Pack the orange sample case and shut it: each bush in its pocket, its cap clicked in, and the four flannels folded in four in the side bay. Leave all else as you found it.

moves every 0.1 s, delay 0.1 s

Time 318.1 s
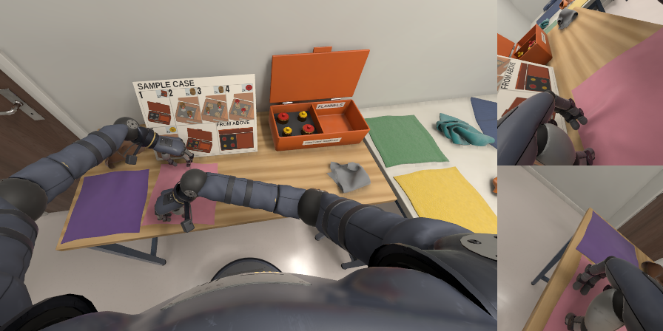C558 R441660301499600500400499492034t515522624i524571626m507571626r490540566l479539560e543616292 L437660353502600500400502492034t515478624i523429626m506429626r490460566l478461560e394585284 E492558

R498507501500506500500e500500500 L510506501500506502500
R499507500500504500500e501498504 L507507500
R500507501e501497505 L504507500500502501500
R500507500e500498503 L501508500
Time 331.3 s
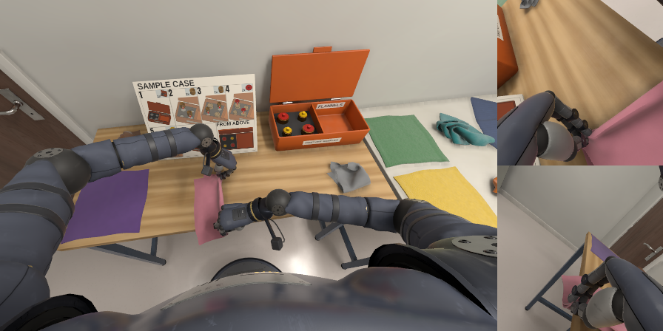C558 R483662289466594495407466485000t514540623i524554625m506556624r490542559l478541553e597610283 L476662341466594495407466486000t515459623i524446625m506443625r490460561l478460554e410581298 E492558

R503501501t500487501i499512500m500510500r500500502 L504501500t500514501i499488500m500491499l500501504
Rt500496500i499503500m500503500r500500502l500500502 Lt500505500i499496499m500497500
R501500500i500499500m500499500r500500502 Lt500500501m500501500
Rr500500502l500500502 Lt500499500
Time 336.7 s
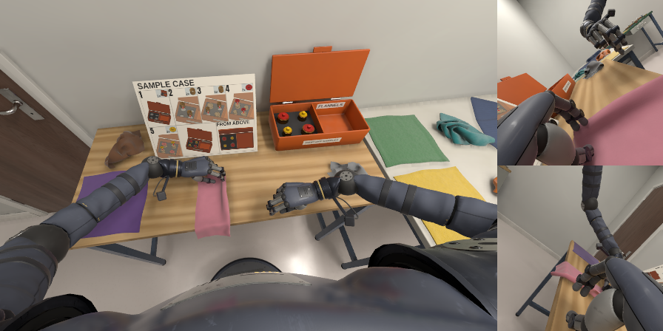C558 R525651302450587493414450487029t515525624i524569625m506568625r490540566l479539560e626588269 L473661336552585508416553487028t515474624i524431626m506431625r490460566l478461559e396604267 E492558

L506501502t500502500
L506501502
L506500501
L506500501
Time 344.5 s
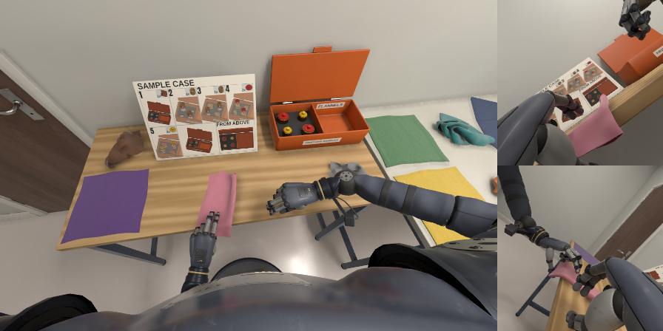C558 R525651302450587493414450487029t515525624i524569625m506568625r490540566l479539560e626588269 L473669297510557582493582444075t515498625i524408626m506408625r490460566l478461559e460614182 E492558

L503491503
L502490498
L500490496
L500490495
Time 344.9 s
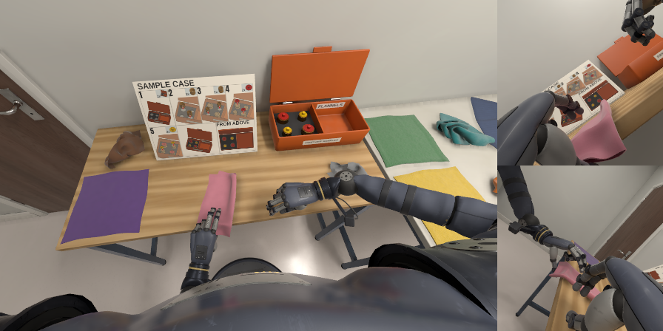C558 R525651302450587493414450487029t515525624i524569625m506568625r490540566l479539560e626588269 L474665297510557581492582443075t515498625i524408626m506408625r490460566l478461559e460612180 E492558

L499490496
L499490497e496495493
L500489499e495496494
L500489500
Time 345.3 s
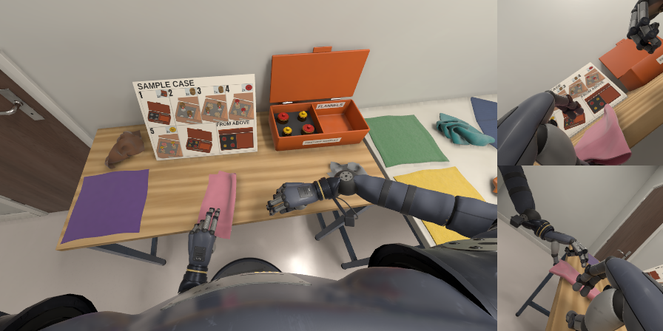C558 R525651302450587493414450487029t515525624i524569625m506568625r490540566l479539560e626588269 L474660296510557581492582443075t515498625i524408626m506408625r490460566l478461559e459610178 E492558

L500490500
L500494500
hold
hold
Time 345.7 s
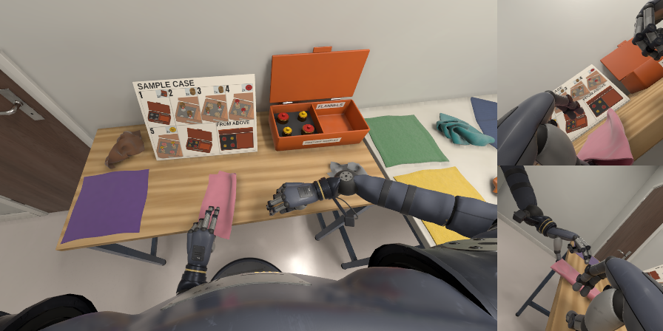C558 R525651302450587493414450487029t515525624i524569625m506568625r490540566l479539560e625588269 L474658296510557581492582443075t515498625i524408626m506408625r490460566l478461559e459609176 E492558

L499501500t500497500i500502500m500504500
L499502499t500496500i500503500m500505500
L500502498m500505500
L500503498t500496500i500503500m500505500
L500503498t500496500i500503500m500505500
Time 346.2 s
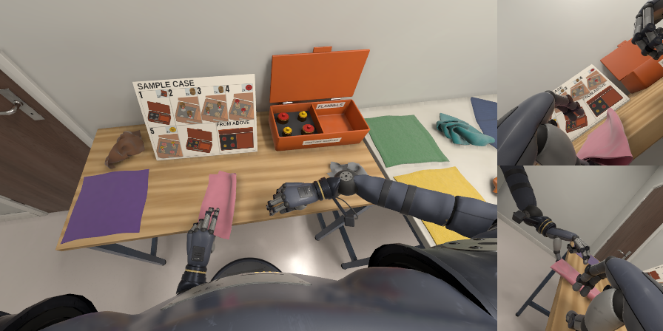C558 R525651302450587493414450487029t515525624i524569625m506568625r490540566l479539560e626588269 L474658295510557582492582444068t515495625i524411626m506413625r490460566l478461559e459609176 E492558

L499503498t500496500i500503500m500505500
L499503498t500496500i500503500m500505500
L500503498t500496500i500504500m500505500
L500502498t500496500m500505500
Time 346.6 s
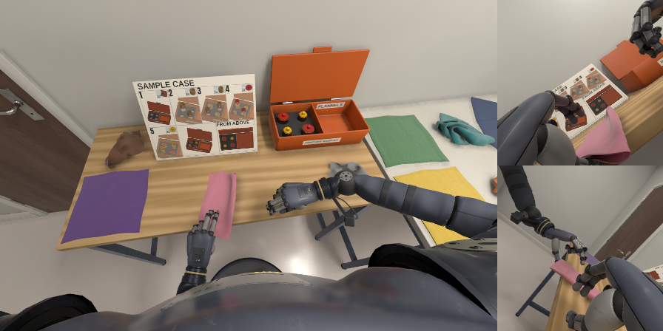C558 R525651302450587493414450487029t515525624i524569625m506568625r490540566l479539560e626588269 L474660294510557582492582444058t515490625i524415626m506419625r490460566l478461559e460609176 E492558

L500502498t500496500i500504500m500505500
L500502498t500496500i500504500m500505500
L499503498t500496500i500504500m500505500
L499503498t500496500i500505500m500505500
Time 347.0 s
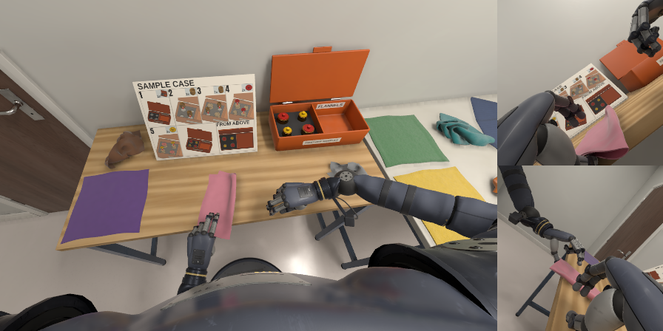C558 R525651302450587493414450487029t515525624i524569625m506568625r490540566l479539560e626588269 L474661293510557582492582444048t515486625i524420626m506426625r490460566l478461559e460609176 E492558

L500503499t500496500i500505500m500505500
L500502499t500496500i500506500m500505500
L500502498t500496500i500506500m500505500
L500502498t500495500i500506500m500505500
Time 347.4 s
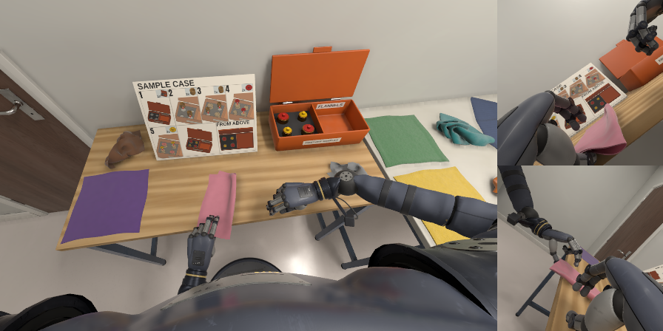C558 R525651302450587493414450487029t515525624i524569625m506568625r490540566l479539560e626588269 L473662293510557582492582444037t515481625i524426626m506432625r490460566l478461559e460609176 E492558

L500503498t500495500i500506500m500505500
L499503498t500495500i500507500m500505500
L499503498t500495500i500507500m500505500
L500502498t500495500i500507500m500505500
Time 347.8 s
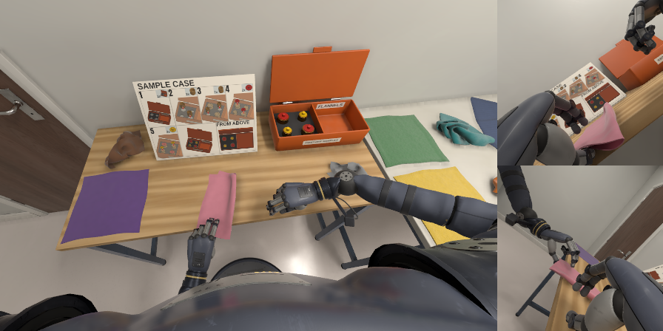C558 R525651302450587493414450487029t515525624i524569625m506568625r490540566l479539560e626588269 L473663292510557582492582444025t515476625i524434626m506438625r490460566l478461559e460609177 E492558

L500502498t500495500i500507500m500505500
L500503498t500494500i500507500m500505500
L499503498t500494500i500507500m500505500
L499502499t500494500i500507500m500505500
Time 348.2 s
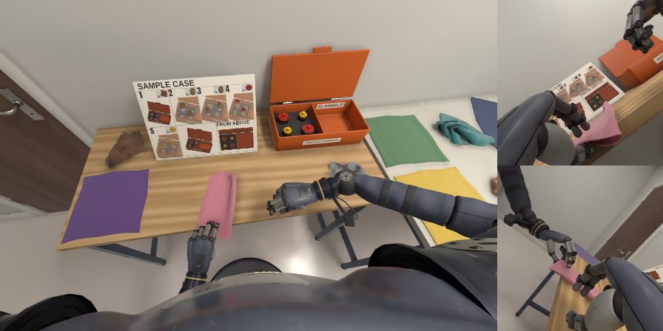C558 R525651302450587493414450487029t515525624i524569625m506568625r490540566l479539560e626588269 L473664291510557582492582444011t515469625i524442626m506444625r490460566l478461559e460609177 E492558

L500502499t500494500i500507499m500505500
L500503498t500494500i500508499m500505500
L500503498t500494500m500505500
Lt500492499i500505499m500506499
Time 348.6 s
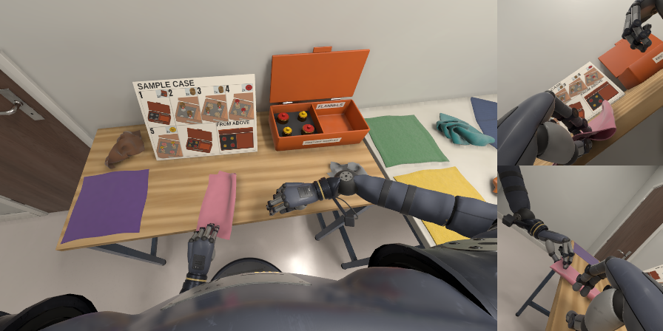C558 R525651302450587493414450487029t515525624i524569625m506568625r490540566l479539560e626588269 L473665290510557582492582444001t515465625i524449626m506448627r490460566l478461559e460609177 E492558

Lt501489497i498504499m500506497
Lt502475491i496511496m499513493r500499498l501499498
Lt504463483i494517493m497519489r500500497
Lt505460480i494519491m496520488l501499497
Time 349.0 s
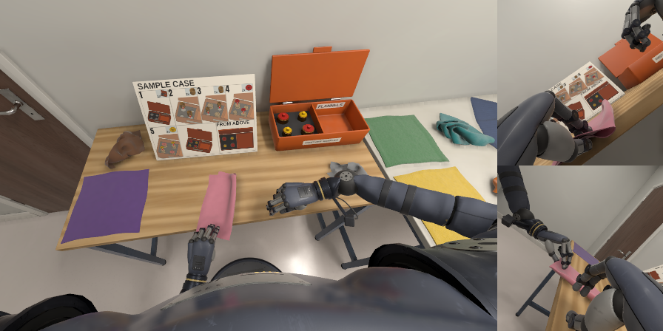C558 R525651302450587493414450487029t515525624i524569625m506568625r490540566l479539560e626588269 L473665290510557582492582444000t515464626i524450626m509449627r490459565l479461558e460609177 E492558

Lm495520488r500500497
Lt505460480i495519491r500500497l500500498
Ll500500498
Lr500500497l500500498
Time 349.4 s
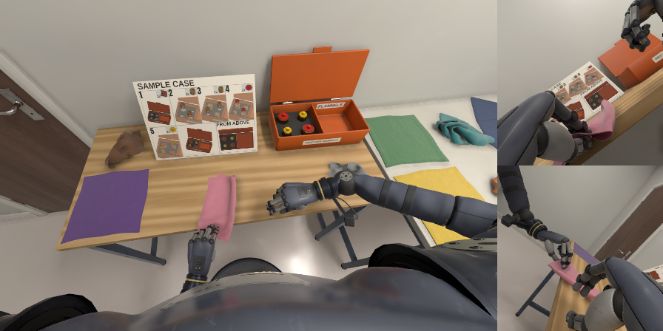C558 R525651302450587493414450487029t515525624i524569625m506568625r490540566l479539560e625588269 L473666290510557582492582444000t515464625i523451625m506450626r490460561l479460555e460609177 E492558

L499499501499500500500l500499498
L499495501496500500500r500499497l500499498
L500490502493500501500l500499498e495493491
L500485503491499501500r500499498l500499498e493491489
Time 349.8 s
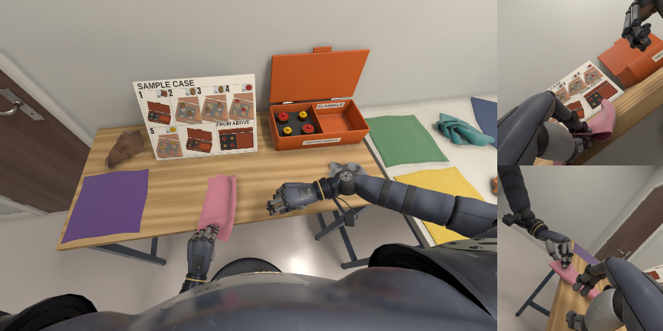C558 R525651302450587493414450487029t515525624i524569625m506568625r490540566l479539560e626588269 L473664290510560579492580440000t515464626i524451625m507450626r490459558l478459553e459608175 E492558

L500482504489499501500r500499498
L501482505489499501500
L501482506489499501500r500499499
L501484507490499501500r499498499
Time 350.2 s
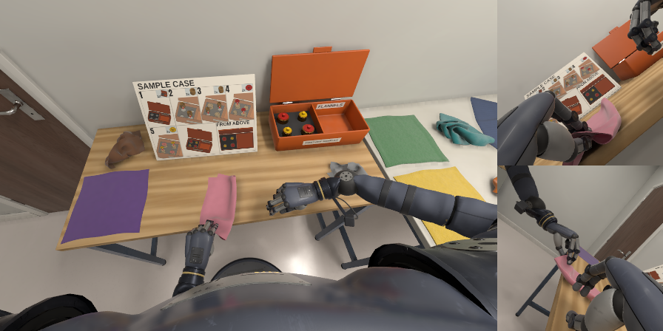C558 R525651302450587493414450487029t515525624i524569625m506568625r490540566l479539560e626588269 L473658292508572569492570429000t515463626i524451625m506450627r490458556l478458551e457605171 E492558

L500487506491499501500
L500493504
hold
hold
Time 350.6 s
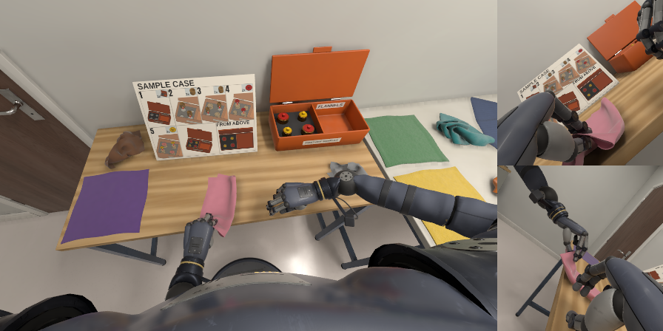C558 R525651302450587493414450487029t515525624i524569625m506568625r490540566l479539560e626588269 L473654294506579562492562422000t515463626i524451625m506450626r489457556l478458551e456605171 E492558

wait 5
L500499500
hold
L500499500
L500499500
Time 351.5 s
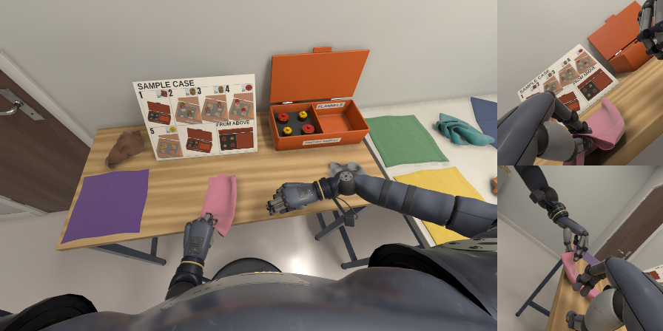C558 R525651302450587493414450487029t515525624i524569625m506568625r490540566l479539560e626588269 L473653294506578562492562422000t515463626i524451625m506450627r489457556l478458551e456605171 E492558

L501498500
L501498501
L501498501501501500500
L501498501e501500500
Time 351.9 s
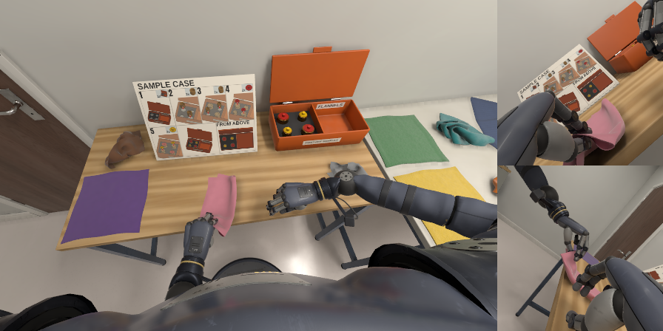C558 R525651302450587493414450487029t515525624i524569625m506568625r490540566l479539560e625588269 L474653294507578562492562422000t515463626i524451625m506450626r489457556l478458551e456605171 E492558

L501498501e503500500
L501498501e503500500
L502498500500501500500e500501500
L502498500e500500500
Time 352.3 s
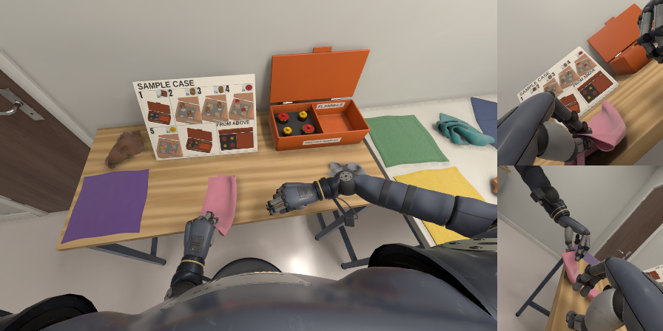C558 R525651302450587493414450487029t515525624i524569625m506568625r490540566l479539560e625588269 L474652294507578562491563423000t515463626i524451625m506450627r489457556l478458551e456605171 E492558

L502499500500501499500e500500500
L501499501500501499500e501501501
L501499501e500501501
L501499501499501500500e500501500
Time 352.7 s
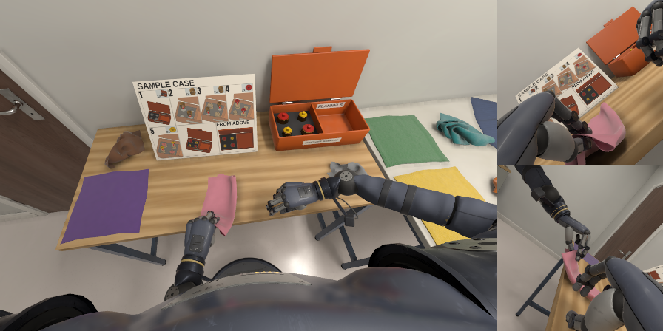C558 R525651302450587493414450487029t515525624i524569625m506568625r490540566l479539560e626588269 L475651295509578562490563423000t515463626i524451625m506450626r489457556l478458551e457605171 E492558

L501500500
Le501500500
L501500500499500500500e501500500
Le501500500
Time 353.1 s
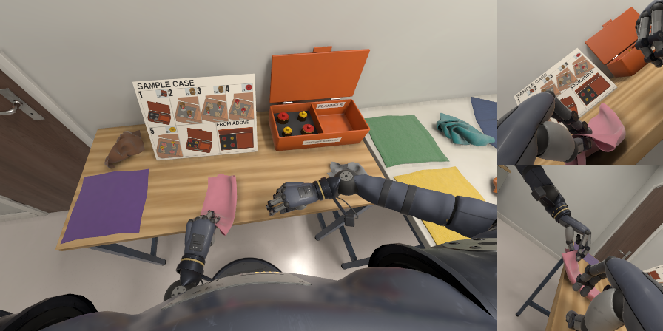C558 R525651302450587493414450487029t515525624i524569625m506568625r490540566l479539560e626588269 L475651295509579561490562422000t515463626i524451625m506450626r489457556l478458551e457605172 E492558

L500500500499500500500e500500500
L499501500498500500500
Le500500500
L498500500499499500500
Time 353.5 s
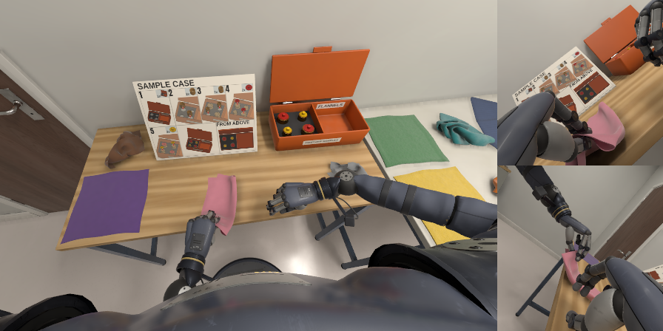C558 R525651302450587493414450487029t515525624i524569625m506568625r490540566l479539560e626588269 L475652295509580560490560421000t515463626i524451625m506450626r489457556l478458551e457605172 E492558

L498500500e498501500
L498500501499499500500e499501500
L498500501e499500501
L498500501499499501500e501500500
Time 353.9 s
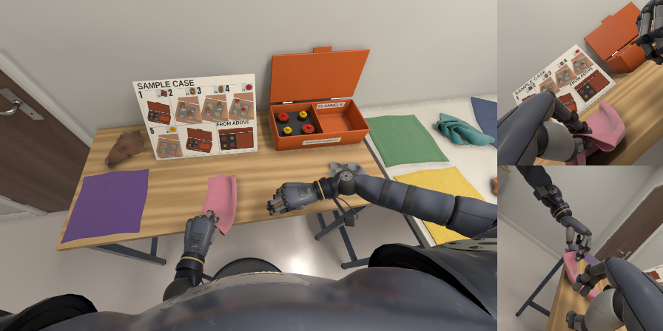C558 R525651302450587493414450487029t515525624i524569625m506568625r490540566l479539560e626588269 L474652295508580559490559420000t515463626i524451625m506450626r489457556l478458551e457606172 E492558

hold
L499500500500499500500
L499500500
L499500500500499500500
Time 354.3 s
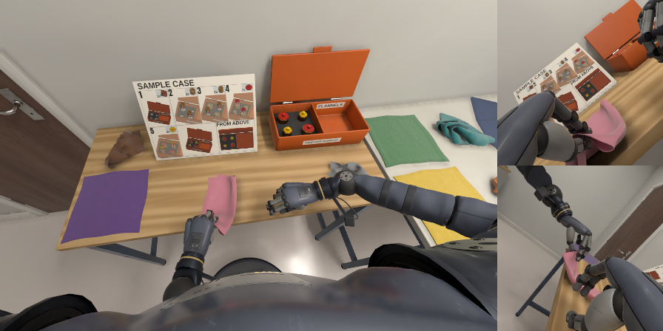C558 R525651302450587493414450487029t515525624i524569625m506568625r490540566l479539560e626588269 L474652295507581559491559420000t515463626i524451625m506450626r489457556l478458551e457606172 E492558

hold
hold
hold
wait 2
Le495501500
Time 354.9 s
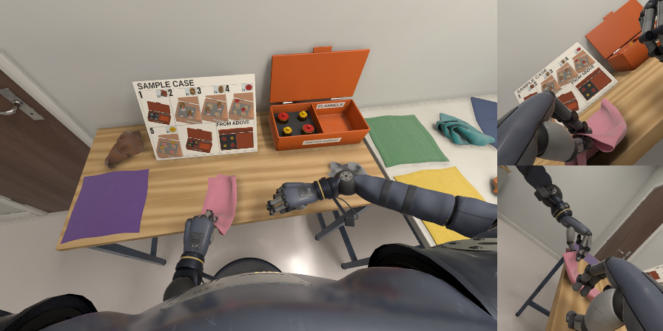C558 R525651302450587493414450487029t515525624i524569625m506568625r490540566l479539560e626588269 L474652295506581559491559420000t515463626i524451625m506450626r489457556l478458551e458605172 E492558

hold
hold
Le494502500
hold
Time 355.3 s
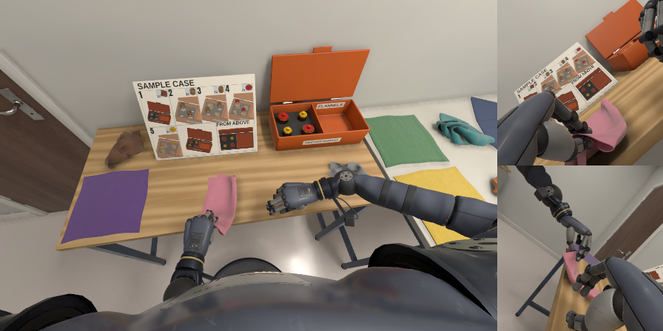C558 R525651302450587493414450487029t515525624i524569625m506568625r490540566l479539560e626588269 L474652295506581559492559420000t515463626i524451625m506450626r489457556l478458551e456606172 E492558

Le492502501
hold
Le491502501
hold
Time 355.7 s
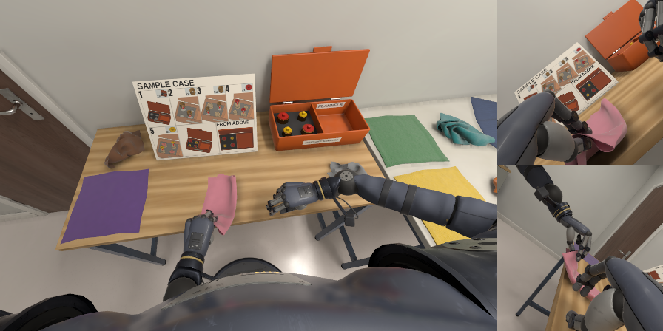C558 R525651302450587493414450487029t515525624i524569625m506568625r490540566l479539560e626588269 L474652295506581559492559420000t515463626i524451625m506450626r489457556l478458551e453607172 E492558

Le488502501
hold
Le482504503
Le476505504
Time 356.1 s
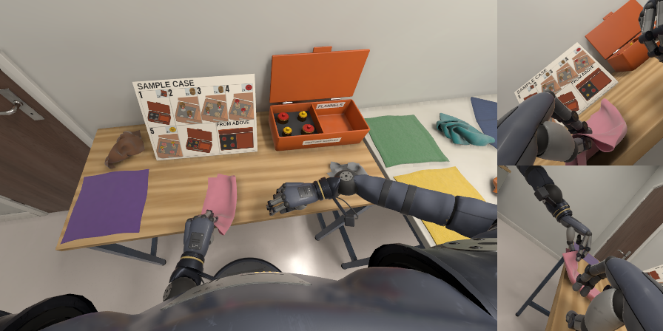C558 R525651302450587493414450487029t515525624i524569625m506568625r490540566l479539560e626588269 L474652295506581559492559420000t515463626i524451625m506450626r489457556l478458551e448608173 E492558

Le469506507
L499496504497500500500
L499493508493499500500
L500491512489499501500
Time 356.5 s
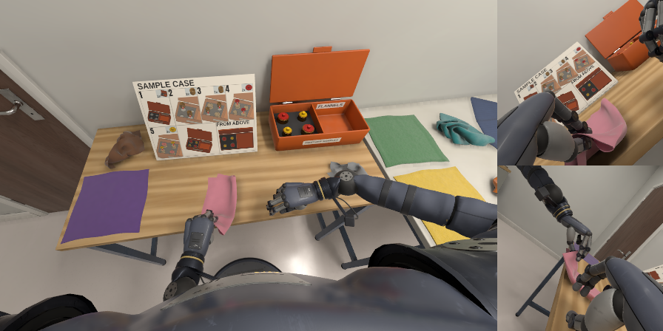C558 R525651302450587493414450487029t515525624i524569625m506568625r490540566l479539560e625588269 L473651296506582557492557418000t515463626i524451625m506450626r489457556l478458551e432612180 E492558

L501489515486499502500
L503488516484500502500
L503489517483500501500
L502492518483500501500
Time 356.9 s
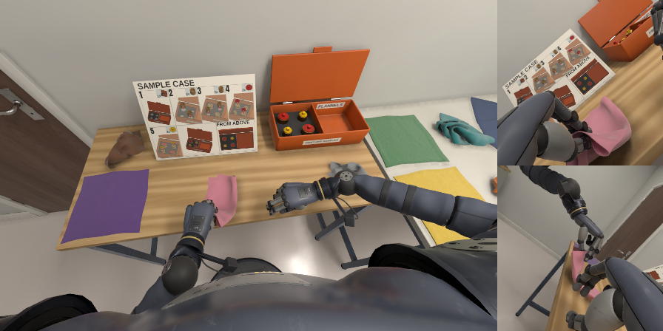C558 R525651302450587493414450487029t515525624i524569625m506568625r490540566l479539560e626588269 L474647302503592539492539408000t515463626i524451625m506450626r489457556l478458551e424621197 E492558

L502493519484500502500e506520550
L502495519484500502500
L502496519484500501500
L502496519484500501500e513510551
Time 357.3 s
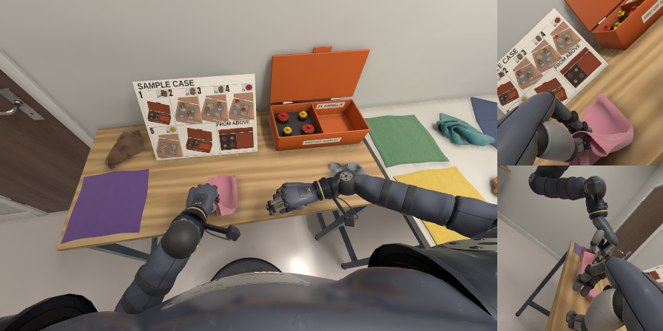C558 R525651302450587493414450487029t515525624i524569625m506568625r490540566l479539560e626588269 L475644309501599516491516402000t515464626i524451625m506451626r489457556l478458551e428628218 E492558

L502497520484500502500e506505556
L501500520484500502500e501500557
L501502520484500501500e499496554
L501503521484500501500e499493551
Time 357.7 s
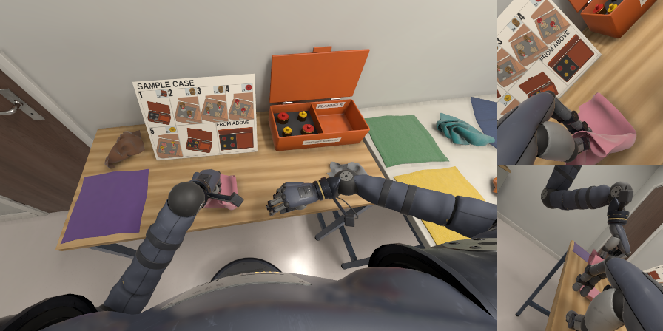C558 R525651302450587493414450487029t515525624i524569625m506568625r490540566l479539560e626588269 L475644316499600493491493401000t515464626i524451625m506451626r489457556l478458551e429629241 E492558

L502504521484500501500e499490548
L502504519485500501500e498488543
L502503516488500501500e497487536
L501502510492500501500e497490524
